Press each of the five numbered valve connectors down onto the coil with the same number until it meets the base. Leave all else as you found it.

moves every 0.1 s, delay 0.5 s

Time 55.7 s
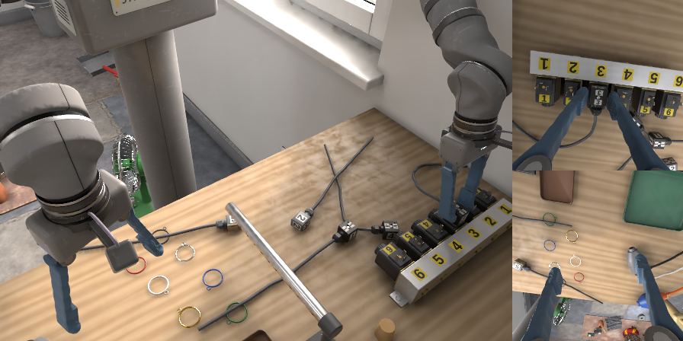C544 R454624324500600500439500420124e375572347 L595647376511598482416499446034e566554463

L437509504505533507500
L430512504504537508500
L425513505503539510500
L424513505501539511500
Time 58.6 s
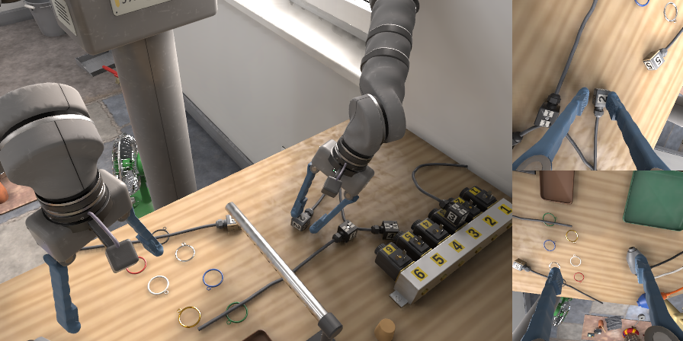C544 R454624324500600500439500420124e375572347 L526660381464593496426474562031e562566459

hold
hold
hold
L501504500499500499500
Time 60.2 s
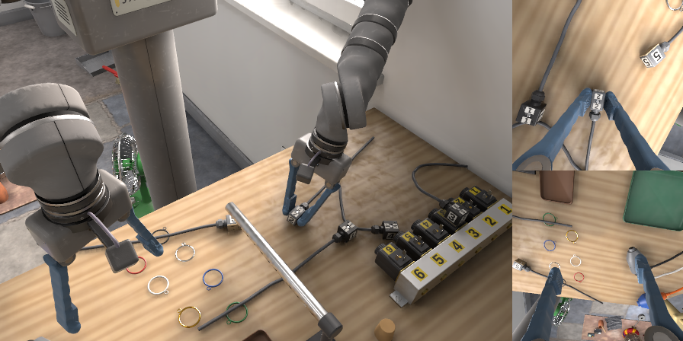C544 R454624324500600500439500420124e375573347 L521662385478596486423491563021e565560461

hold
L500500500
hold
hold
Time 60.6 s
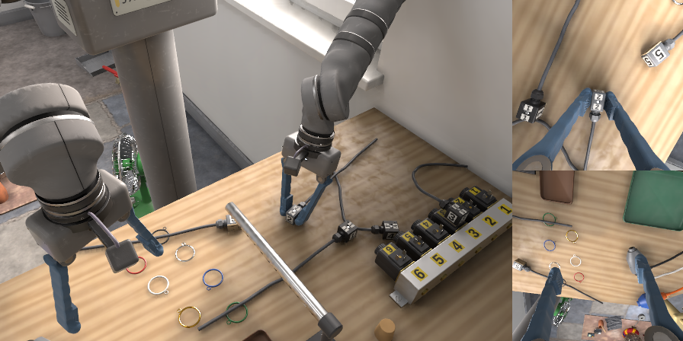C544 R454624324500600500439500420124e375573347 L521663385484597480423500564021e565558462

hold
L500495500
L500488500
L500475500
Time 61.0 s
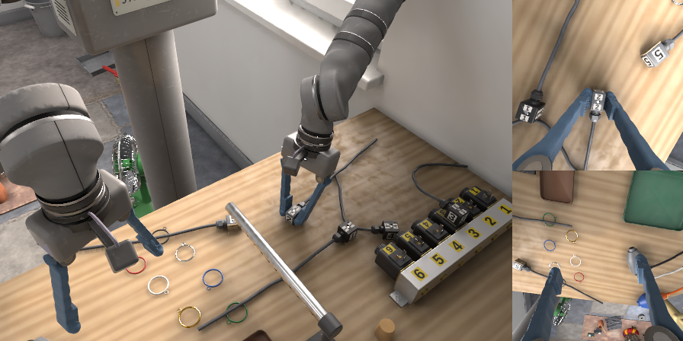C544 R454624324500600500439500420124e375572347 L520663385484597480423500564020e565558462

L501463500
L506453500500498500500
L513448500501495500500
L529450499502488500500
L544456499503481500500
L558468499504474499500
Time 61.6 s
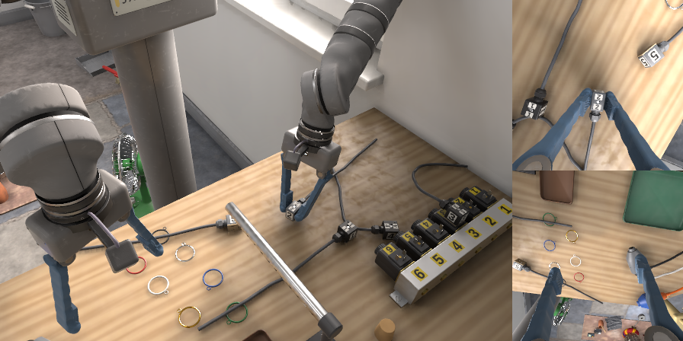C544 R454624324500600500439500420124e375572347 L521657385484597480423500564020e566554463

L567480499504470499500
L572491499503468499500
L574498499502467498500
L575502499501467498500
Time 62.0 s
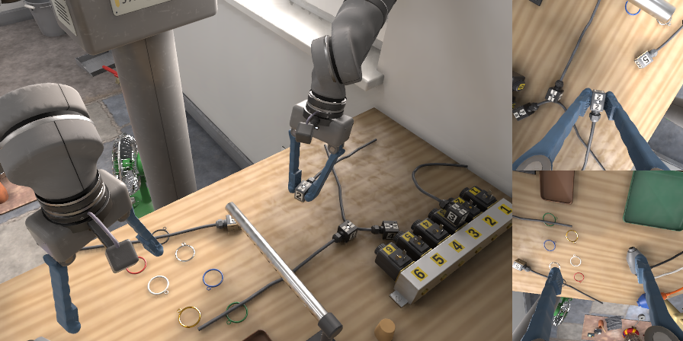C544 R454624324500600500439500420124e375573347 L528642385486597479417500555020e568545468

L575503500501467498500
L578504502500466498500
R501498502 L581504504499466498500
L581504504497466499500e503508505
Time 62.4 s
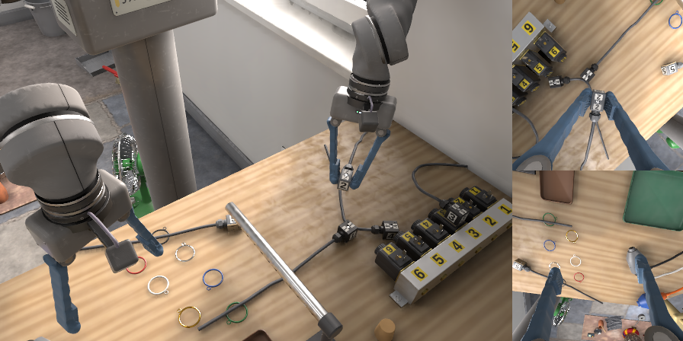C544 R454624324500600500439500420124e375573347 L546637385492598480405498530020e570543473

R502498504 L502500503499500500500
L505499502
R503498503
L506500504
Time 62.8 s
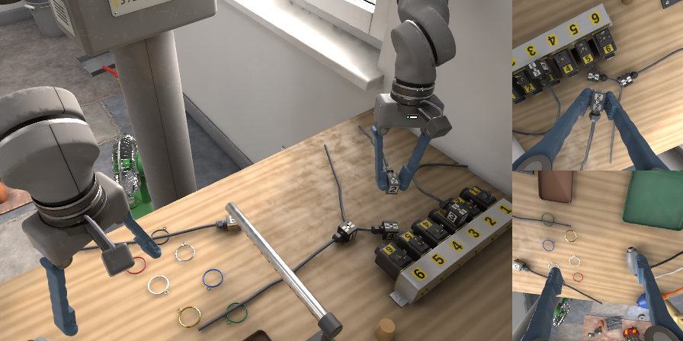C544 R453625323500600500439501421124e375572347 L567638382500598480400500497020e571545475

hold
L500500501500500500500
R502499502 L497500500
R502499502 L495500498
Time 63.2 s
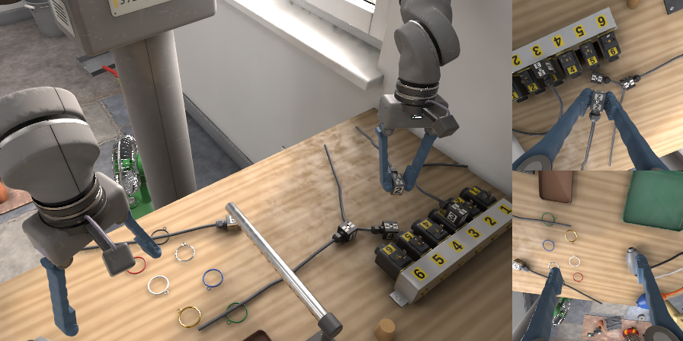C544 R454625324500600500440500420124e375572347 L566638382501598479400500497020e571545475

L493501496
R501500501 L495501497
hold
R500500500
hold
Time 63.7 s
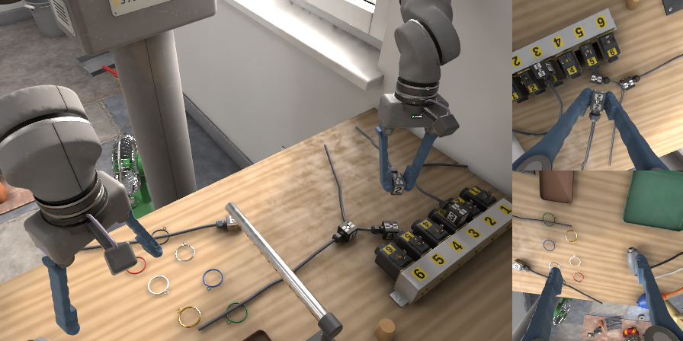C544 R454624324500600500440500420124e375572347 L566637382501598479400500497020e571544474

R500500500
L500500500e498495498
Le495485494
Le490475490
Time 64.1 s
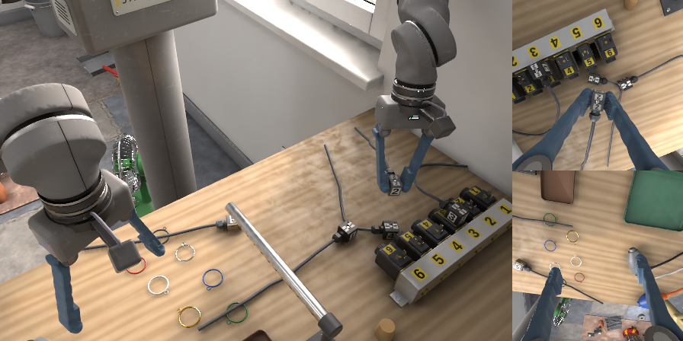C544 R455625324500600500439500420124e375572347 L564637381501598479400500497020e570544473

Le487470487
Le485468485
Le483469484
Le485475486
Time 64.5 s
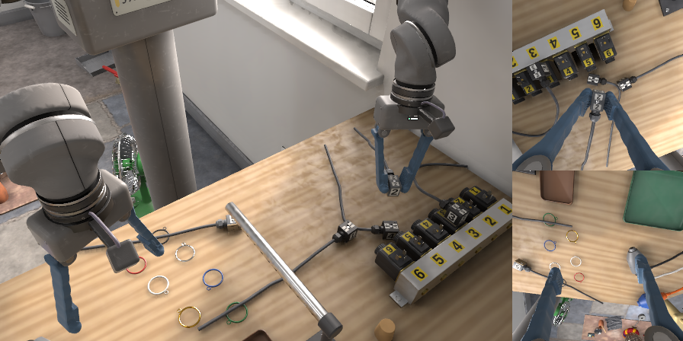C544 R454624324500600500439500421124e375572347 L564637381500598479400500497020e570544473

hold
hold
hold
hold
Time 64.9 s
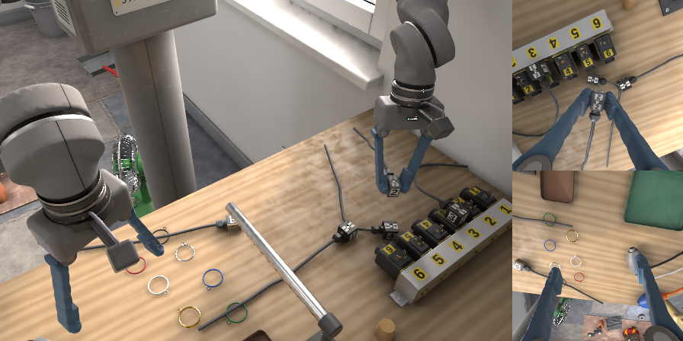C544 R454624324500600500439500420124e375572347 L564638381500598479400500497020e567536469

hold
L506500499501498500500e502505501
L514500497501494500500e504511501
L529500495503488500500e506520500
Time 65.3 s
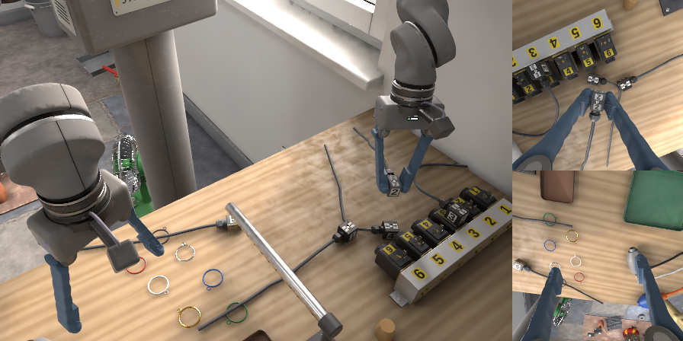C544 R455624324500600500439500420124e375572347 L564638381501598479400500497020e563530466

L543500494504482501500e507528498
L554501494504478500500e507534498
L561502497503475500500e506534497
L565503502500474498500
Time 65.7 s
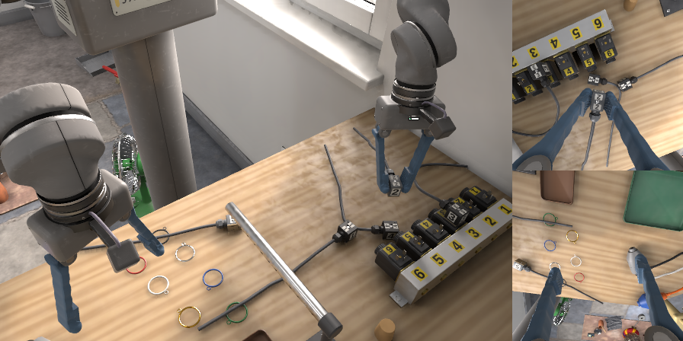C544 R454624324500600500439500420124e375572347 L566637381501598480400500496020e564531466

L565504507498474498500
L561506510496476497500
L554509510495479497500
L540515507495485497500
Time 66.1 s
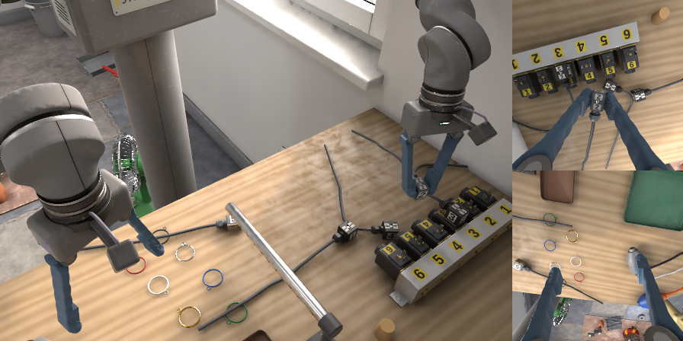C544 R454624324500600500439500420124e375572347 L580637379504599484403500475020e566541465

L526519503495490497500
L514519501496495497500
L508515499
hold
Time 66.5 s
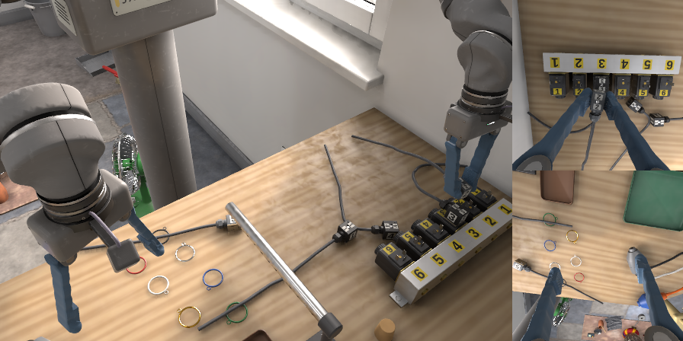C544 R455624324500600500439500420124e375572347 L597639381509598484412500453020e567546466

hold
hold
hold
L499503501499499500500
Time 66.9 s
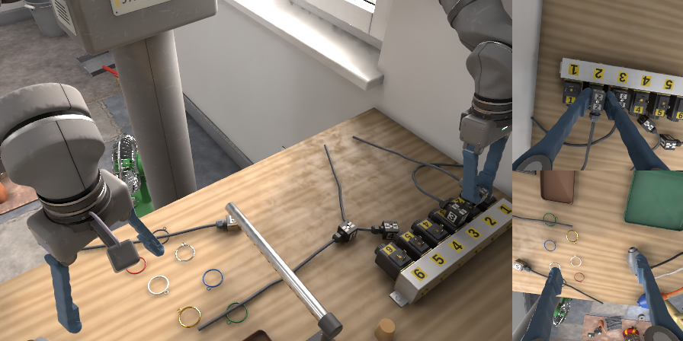C544 R455624324500600500439500420124e375572347 L606645382514597480418500443020e568551468

L499506501
L499508501
L500509500
L500510500
L500513500
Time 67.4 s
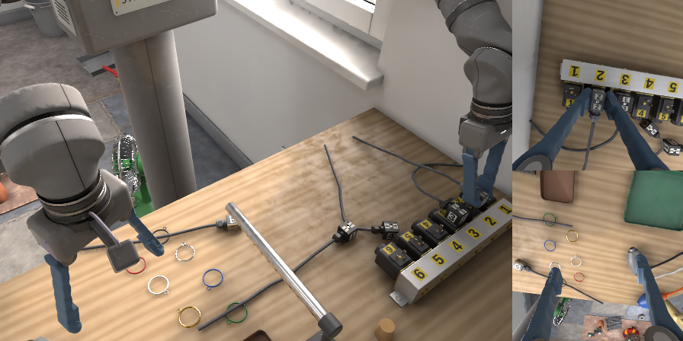C544 R455624324500600500439500420124e375572347 L606646382515597479418500443020e568552468

L500516500
L500519500
L500520500
L500520500
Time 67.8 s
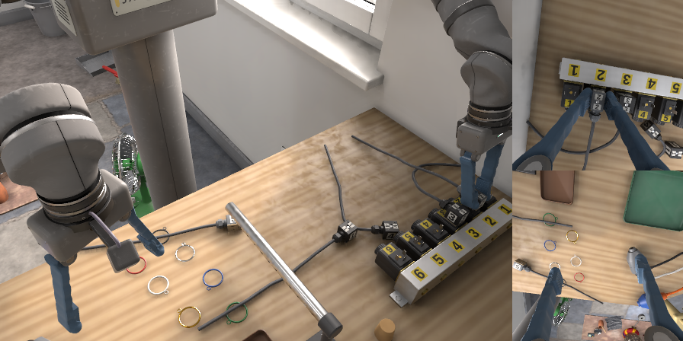C544 R455624324500600500439500420124e375572347 L606648382515597479418500443020e569553468

L500513500
L500509500
L500504500
L500499500
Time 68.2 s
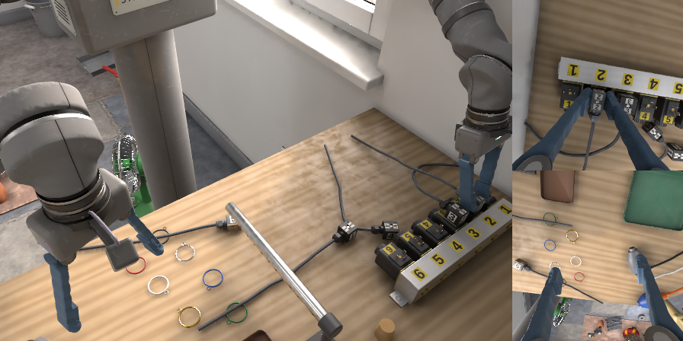C544 R454624325500600500439500420124e375572347 L606650382515596478418500443020e569554468

L499498500
hold
hold
hold
